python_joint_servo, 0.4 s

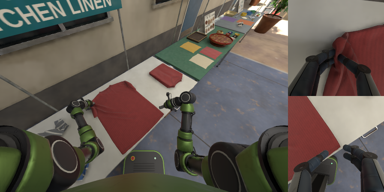R joints 6 -1 124 49 -113 86, 474 -170 952, 33 9 -94, 26 -96 0, 36, tips 0 -27 145, 12 26 146, -12 26 146. L joints 39 12 84 40 -73 82, 550 520 810, 29 28 -92, 69 -73 -1, 0, tips 0 11 144, 12 -7 147, -12 -6 147. Torso joints 637. Base. Head 0 55. Camera 106 1 1632, 57 0 -82, 0 -100 0
right.servo_j([0.111, -0.011, 2.169, 0.855, -1.977, 1.493])
right.gripper.move(0.036)
right.move_thumb(0.000, -0.027, 0.145)
right.move_index(0.012, 0.026, 0.146)
right.move_middle(-0.012, 0.026, 0.146)
left.servo_j([0.680, 0.203, 1.468, 0.694, -1.281, 1.427])
left.gripper.move(0.000)
left.move_thumb(0.000, 0.011, 0.144)
left.move_index(0.012, -0.007, 0.147)
left.move_middle(-0.012, -0.006, 0.147)
torso.move(0.637)
base.move(0.000, 0.000, 0.000)
head.move(0.000, 0.960)

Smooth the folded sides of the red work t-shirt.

right.move_index(0.012, 0.027, 0.146)
left.servo_j([0.701, 0.191, 1.485, 0.694, -1.282, 1.436])
left.move_thumb(0.000, -0.019, 0.125)
left.move_index(0.012, 0.019, 0.132)
left.move_middle(-0.012, 0.021, 0.131)
base.move(-0.001, 0.005, -0.017)
head.move(-0.001, 0.957)
